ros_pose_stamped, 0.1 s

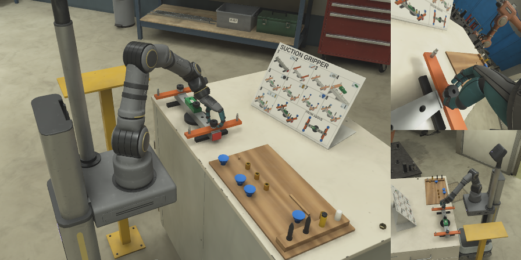R 432 128 983, 0 0 -100, 46 -89 0, 36, tips 13 15 105, 20 64 105, 5 64 106. Base. Camera -215 -1050 1885, 35 74 -57, 90 -43 1
pose: {position: {x: 0.4316, y: 0.1277, z: 0.9832}, orientation: {x: -0.971, y: -0.238, z: 0.000, w: 0.000}}
gripper: {position: 0.0361}
thumb: {thumb_x: 0.0126, thumb_y: 0.0148, thumb_z: 0.1046}
index: {index_x: 0.0201, index_y: 0.0635, index_z: 0.1054}
middle: {middle_x: 0.0054, middle_y: 0.0636, middle_z: 0.1055}
base: {forward: 0.0000, left: 0.0000, turn_left: 0.000}

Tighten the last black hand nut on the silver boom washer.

pose: {position: {x: 0.4305, y: 0.1289, z: 0.9839}, orientation: {x: -0.864, y: -0.504, z: 0.000, w: 0.000}}
gripper: {position: 0.0360}
thumb: {thumb_x: 0.0126, thumb_y: 0.0145, thumb_z: 0.1046}
index: {index_x: 0.0196, index_y: 0.0634, index_z: 0.1054}
middle: {middle_x: 0.0054, middle_y: 0.0638, middle_z: 0.1055}
base: {forward: 0.0000, left: 0.0001, turn_left: 0.000}
